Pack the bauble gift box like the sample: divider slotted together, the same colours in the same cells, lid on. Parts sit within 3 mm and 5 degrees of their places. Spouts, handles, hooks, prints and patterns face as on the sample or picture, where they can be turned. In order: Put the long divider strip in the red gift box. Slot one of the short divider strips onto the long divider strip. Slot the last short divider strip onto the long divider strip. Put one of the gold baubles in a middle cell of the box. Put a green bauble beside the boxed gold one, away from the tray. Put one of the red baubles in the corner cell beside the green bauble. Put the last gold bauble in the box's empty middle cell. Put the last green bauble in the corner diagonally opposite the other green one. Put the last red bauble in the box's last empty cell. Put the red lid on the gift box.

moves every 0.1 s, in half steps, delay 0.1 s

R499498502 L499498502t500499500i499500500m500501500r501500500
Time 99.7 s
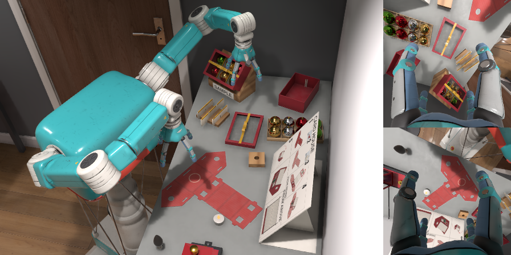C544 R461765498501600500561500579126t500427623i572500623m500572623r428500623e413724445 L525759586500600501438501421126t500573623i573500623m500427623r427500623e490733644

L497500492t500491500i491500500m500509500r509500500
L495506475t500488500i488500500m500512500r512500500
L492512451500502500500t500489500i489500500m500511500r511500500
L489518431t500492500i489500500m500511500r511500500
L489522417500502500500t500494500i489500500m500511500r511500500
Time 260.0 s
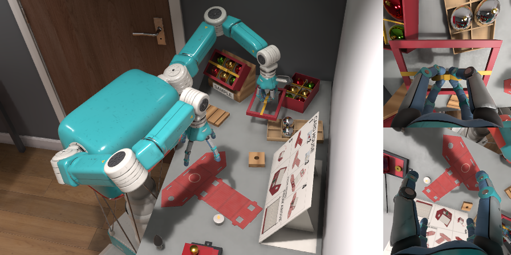C544 R481765497501600500563499578126t500427623i572500623m500572623r428500623e432725445 L552804598499600500538500407015t500513623i513500623m500485622r486500623e503741653

L585502562501514498500
L585502562500514500500
L585504562500514500500
L584504560501512498500
L580502558501512498500
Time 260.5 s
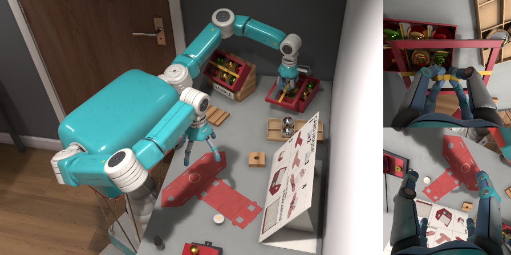C544 R481765497501600500563499578126t500427623i572500623m500572623r428500623e432725445 L576806615499600500525500403015t500513623i513500623m500485622r486500623e510741648

L566500550501510498500
L549500537501508498500
L527498521
L511496510
Lt500485491i478501486m499519489r522501487
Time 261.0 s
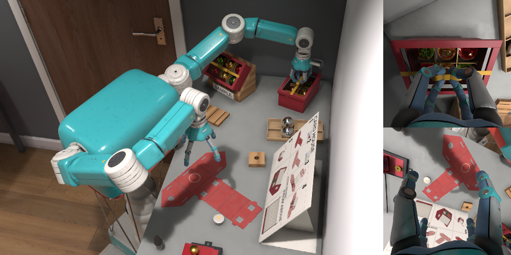C544 R481765497501600500563499578126t500427623i572500623m500572623r428500623e432725445 L590807624499600500519500402015t500513623i513500623m500485622r486500623e519743640

Li478501486m499519489r522501487
Li478501486m499519489r522501487
Li478501486m499519489r522501487
Li479501486m499519489r522501487
Li479502486m499519489r522502487
Li479502487m499519489r522502487
Li479502487m499519489r522502487
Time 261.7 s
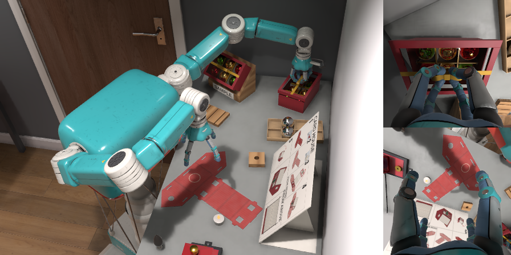C544 R481765497501600500563500578126t500427623i572500623m500572623r428500623e432725445 L590807625499600500519500402014t500513623i513500622m500485622r486500623e519743640

Li479502487m499519489r522502487
Li479502487m499519489r522502487
Li479502487m499519489r522502487
L497500501498502499500i479502487m499519489r522502487
L497504501496502500500i479502487m499519489r522502487
L499508502495500502500i479502487m499519489r522502487
L500510500i479502487m499519489r522502487
L500512500i479502487m499519489r522502487
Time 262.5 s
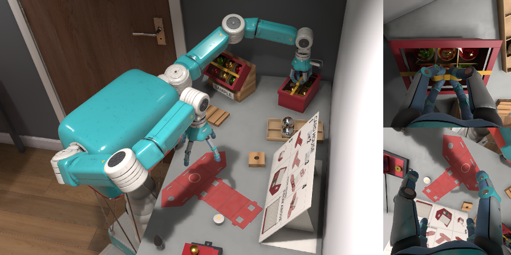C544 R481765497501600500563499578126t500427623i572500623m500572623r428500623e432725445 L590808625499600497518498402014t500513623i513500622m500485622r486500623e519744640

L497514501i479502487m499519489r522502487
L497514501i479502487m499519489r522502487
L500510500i479502487m499519489r522502487
L500504500i479502487m499519489r522502487
Li479502487m499519489r522502487
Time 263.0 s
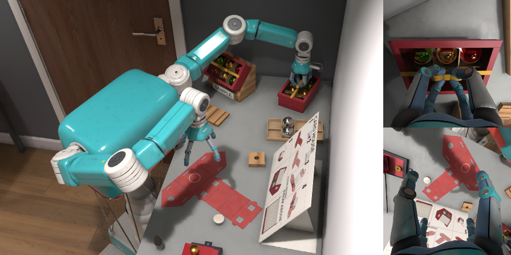C544 R481765497501600500563499578126t500427623i572500623m500572623r428500623e432725445 L590812624499600497518498402014t500513623i513500622m500485622r486500623e520745639

L497498501i479502487m499519489r522502487
Li479502487m499519489r522502487
Li479502487m499519489r522502487
Lt500492496i489501494m499510495r512501494
L499496502t500501500i499500500m500501500r501500500
Lt500502500i501500500m500499500r499500500
L500494500t500502500i502500500m500497500r497500500
Lt500503499i503500499m500497499r497500499
Lt500508500i509500500m500492500r492500500
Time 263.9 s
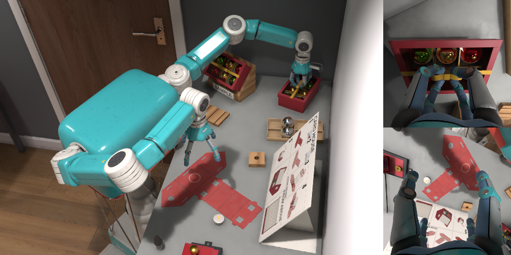C544 R481765497501600500563499578126t500427623i572500623m500572623r428500623e432725445 L590812624499600497518498402019t500516623i516500623m500483623r483500623e520745639

L497496501t500519500i519500500m500481501r482500500
Lt500522500i523500500m500478501r478500500
L499492502t500515500i517500500m500485500r484500500
L499488502i509500500
L499478502m500498500
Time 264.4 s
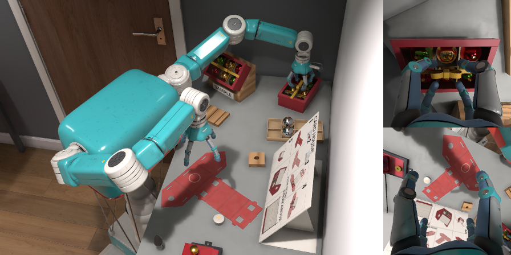C544 R481765497501600500563499578126t500427623i572500623m500572623r428500623e432725445 L590811624499600497518498402062t500538623i537500623m500463623r463500623e519744640

L498462499r499500500
L494440495
L482418486503500499500
L467416469
L451428452503500499500
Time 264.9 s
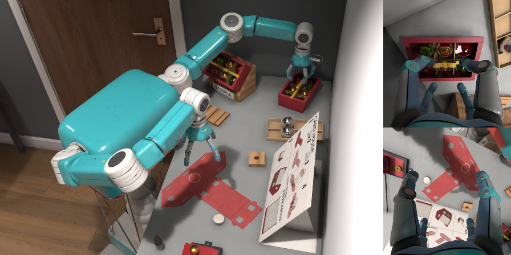C544 R481765497501600500563500578126t500427623i572500623m500572623r428500623e432725445 L588799623499600498518498402064t500539623i539500623m500461623r461500623e517742641

L449448451
L460466461
L475480475
L488492489
hold
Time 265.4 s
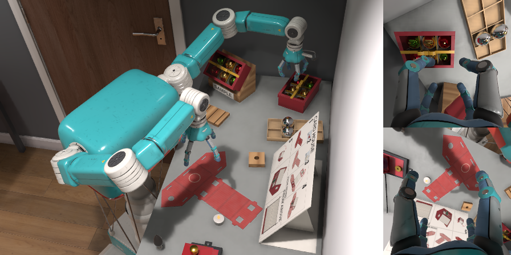C544 R481765497501600500563500578126t500427623i572500623m500572623r428500623e432725445 L577786612500600500518500402064t500539623i539500623m500461623r461500623e512740645

L499498502
hold
hold
hold
hold
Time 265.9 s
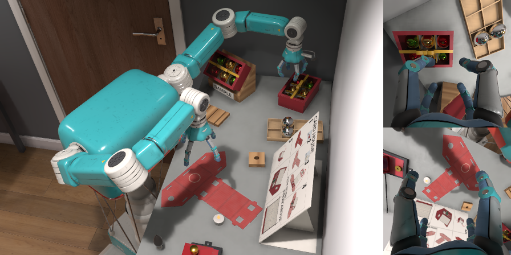C544 R481765497501600500563499578126t500427623i572500623m500572623r428500623e432725445 L577786612499600500518500402064t500539623i539500623m500461623r461500623e512740645

hold
hold
hold
hold
hold
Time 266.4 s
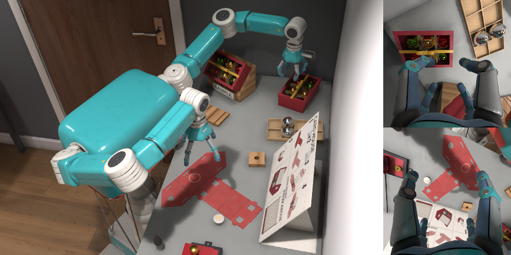C544 R481765497501600500563499578126t500427623i572500623m500572623r428500623e432725445 L577786612499600499518500402064t500539623i539500623m500461623r461500623e512740645

done
